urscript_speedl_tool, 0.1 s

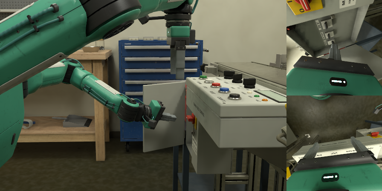R 91 97 840, 0 100 0, -3 0 100, 110. L 121 336 1248, 86 26 43, -39 88 26, 0. Camera 1005, 0 19 98, 100 0 0

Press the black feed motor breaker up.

speedl(in_tool([0.000, -0.001, 0.000, 0.00, 0.00, 0.00]), a=5) # right
rq_move(0) # right
speedl(in_tool([0.001, 0.024, 0.049, 0.09, -0.14, -0.17]), a=5) # left
rq_move(254) # left
